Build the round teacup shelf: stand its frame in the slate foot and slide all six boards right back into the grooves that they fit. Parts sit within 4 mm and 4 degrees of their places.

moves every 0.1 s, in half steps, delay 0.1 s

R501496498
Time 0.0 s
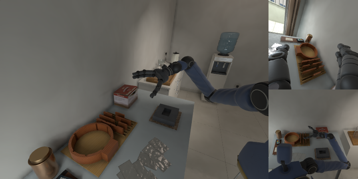C526 R514574415416526452445462575152t500408677i515590678m485590678e665624471

hold
R501490498e503500495
R503482497e505490495
R503474497e505482496
R501468496e503476497
R501460498e503470495
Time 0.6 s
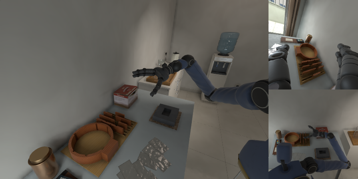C526 R514571415416526452445462575152t500408677i515590678m485590678e665621471

R501454498e503464495
R503448497e501460498
R501444498e500456500
R501446498e502456499
R501452498e503462497
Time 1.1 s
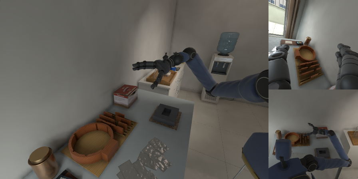C526 R514559415416526452445462575152t500408677i515590678m485590678e664609471

R503456497e505466495
R503456497e505466495
R501454496e503464497
R501454496e501464498
R501456498e503466497
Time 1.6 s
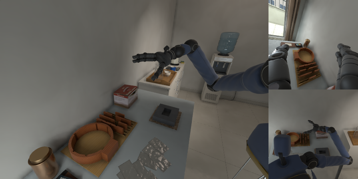C526 R514547415416526452445462575152t500408677i515590678m485590678e664597471

R501458498e505468495
R503456497e505466495
R503454497e505466495
R501454498e503464497
R501458498e505466495
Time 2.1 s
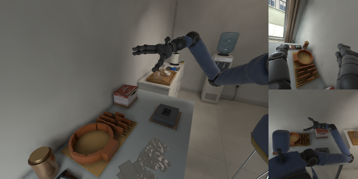C526 R514535415416526452445462575152t500408677i515590678m485590678e664585471

R501456498e505466495
R503452495e503464495
R503452495e503462497
R501456498e505464496
R501458498e505466495
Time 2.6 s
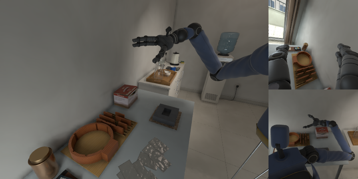C526 R514524415416526452445462575152t500408677i515590678m485590678e664574471

R503452497e503464497
R503454497e503466497
R501460498e505468495
R501456496e505466495
R503454495e505464495
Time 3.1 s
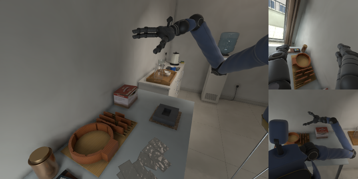C526 R514514415416527452445462575152t500408677i515590678m485590678e664563472

R503454497e505464495
R501452498e503464497
R501454498e503464497
R501458498e505466496
R503458497e505468495
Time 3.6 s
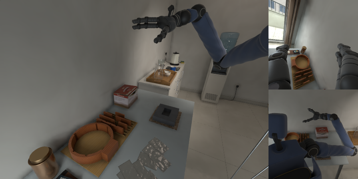C526 R513501415416526452445462575152t500408677i515590678m485590678e664551472

R503458495e505468495
R503460495e506470492
R501466498e507472490
R501474498e508482491
R503484495e505492495
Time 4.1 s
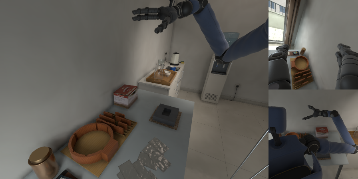C526 R514492415416526452445462575152t500408677i515590678m485590678e665541471

R503490495
hold
hold
hold
B500501500
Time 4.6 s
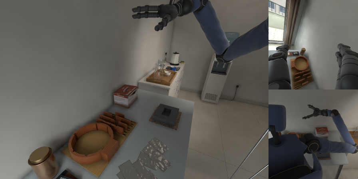C526 R513489415416526452445462575152t500408677i515590678m485590678e665539471

B501507500
B503516500
B505526500
B507535500
B508543500
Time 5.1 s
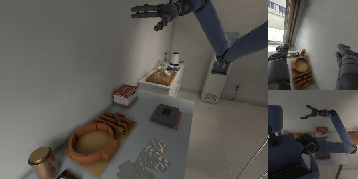C526 R511489407416526452445462575152t500408677i515590678m485590678e662538465

B509551500
B511557500
B512562500
B512565501
B512567501
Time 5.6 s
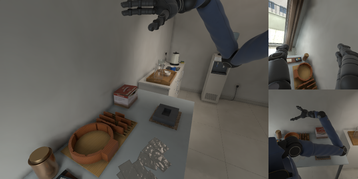C526 R502489378416526452445462575152t500408677i515590678m485590678e654538437

B512567500
B512565500
B512562501
R502498501 B511557500
B510550500
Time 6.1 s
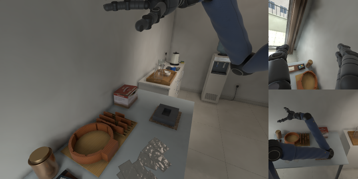C526 R491489343416526452445462574152t500408677i515590678m485590678e643539403

B508543500
B506535500
B505525500
B503515500
hold
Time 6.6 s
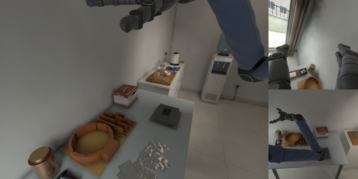C526 R485489325416527452445462574152t500408677i515590678m485590678e637539382

hold
hold
hold
hold
hold
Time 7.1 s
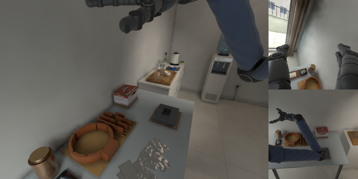C526 R485489325416526452445462574152t500408677i515590678m485590678e636539380

hold
hold
R503524503501504504500t500501500i500499500m500499500
R502554508502510508500t500510500i500490500m500490500
R504580513505516511500t500512500i500488500m500488500
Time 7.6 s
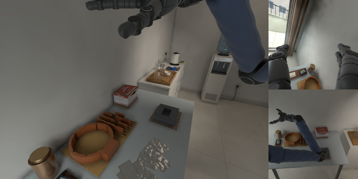C526 R485493326415525454448460575152t500409677i515589678m485589678e637541379

R503594518506520513500t500511499i500489499m500489499
R502600522508522512500t500508499i500490499m500490499
R499600527507522510500t500507500i500489500m500489500
R499600532509524508500t500506500i500488500m500488500
R496598537510524505500t500506500i500488500m500488500
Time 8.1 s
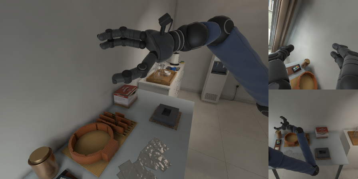C526 R484516332407518470465452580125t500424677i515572678m485572678e649569354

R495596541511526501500t500507500i500488500m500488500
R494594543510526499500t500508500i500488500m500488500
R492590546512526497500t500508500i500488500m500488500
R489588549513526494500t500509500i500488500m500488500
R486586552512528492500t500509500i500488500m500488500
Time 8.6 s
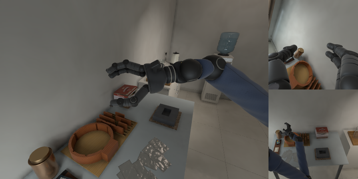C526 R482543344402518493484443581097t500435677i515554678m485554678e655587328

R484586552511528488500t500510500i500488500m500488500
R480582554513528486500t500510500i500488500m500488500
R479578556512528484500t500510500i500488500m500488500
R475578557511526480500t500511500i500495500m500495500
R471576558512526478500t500512500i500495500m500495500
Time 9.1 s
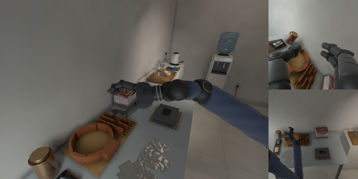C526 R477567360406528519496435576065t500449677i515536678m485536678e650597311

R467572557511526474500t500512500i500497500m500497500e441520490
R462570557511524472500t500507500i500499500m500499500
R458566556512522469500t500507499i500492499m500492499
R455564553512520468500t500503500i500499500m500499500
R452558549511518466500t500507499i500495499m500495499
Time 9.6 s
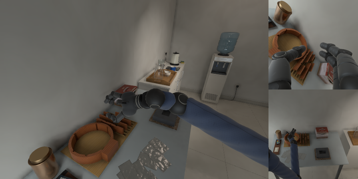C526 R467589377421545541495429570045t500464677i515531678m485531678e634602309

R449554546511514466500t500502500i500503500m500503500e427476573
R446552543508510464500e425464588
R443548539508508464500e415460589
R437544533508502462500e404464571
R436542524506496463500e395470547
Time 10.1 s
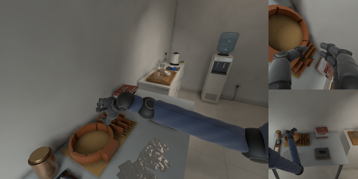C526 R452608391446565554477427564041t500468676i515531678m485531678e614596327

R437534518502492464500e389480519
R437532512498488465500e384490496
R438528507495482468500e385496475
R442524502492478471500
R449520496488476474500
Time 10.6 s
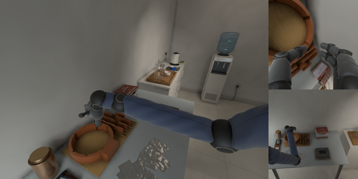C526 R435619396463579549448439559041t500468676i515531678m485531678e586590332

R452518493485476477500
R455516490484474480500
R461512488482474480500
R468510488479476483500
R469512488477478484500
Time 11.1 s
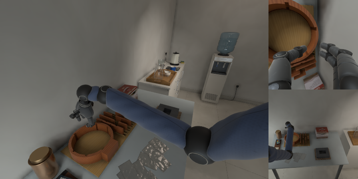C526 R422625394471592528424461551041t500468676i515531678m485531678e558588320

R472528489482482487500
R476540495487486491500
R486542502493492496500
R493532504498498499500
R498518501
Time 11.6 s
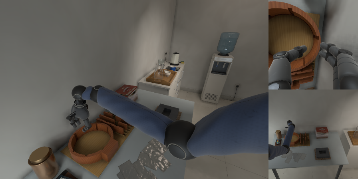C526 R416635392477597512414474545041t500468676i515531678m485531678e540579318

hold
R501496498
hold
hold
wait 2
R503492495
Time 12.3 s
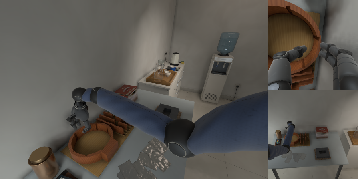C526 R415638393477597512414474545041t500468676i515531678m485531678e540578320

R503490495
hold
hold
R489508505t500501500i500499500m500499500
R475520515502500501500t500504500i500496500m500496500
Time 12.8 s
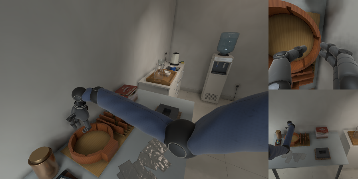C526 R415637393477597512415474545041t500468676i515531678m485531678e540579319

R476530517
R481538514t500504500i500496500m500496500
R487540506i500498500m500498500
R491536505t500509498i500495499m500495499
R491536505t500500501i500501501m500501501
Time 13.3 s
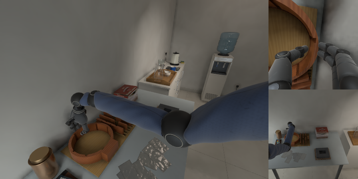C526 R410646396476596514415472545031t500472676i515525677m485525677e538574325

R491532505t500499501
R492518502t500496501m500503501
R492506502496500495500i500503500m500504500
Ri500504500
Rm500505500
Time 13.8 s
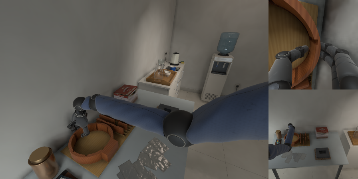C526 R409652397473595515416469544028t500473677i515524678m485523678e539574326

Rt500504500i500497500m500497500
Rt500505500i500496500m500496500
Rt500505500i500496500
Rt500505500i500501500m500502500
Rt500505500m500503500
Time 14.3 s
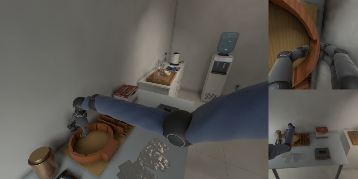C526 R409652397473595515416469544020t500478677i515520678m485520678e539574326

Rt500505500
R496500499t500505500m500502500
Rt500505500
Rt500505500
Rt500505500
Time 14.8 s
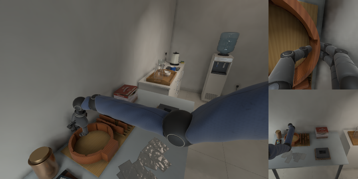C526 R409652397473595515416469544014t500484677i515521678m485521678e539574326

Rt500502499i500498499m500498499
Rt500508496i500492497m500492497
Rt500514493i500487496m500487496
Rt500516492i500487495m500487495
Ri500487495m500487495
hold
R498496499496500495500
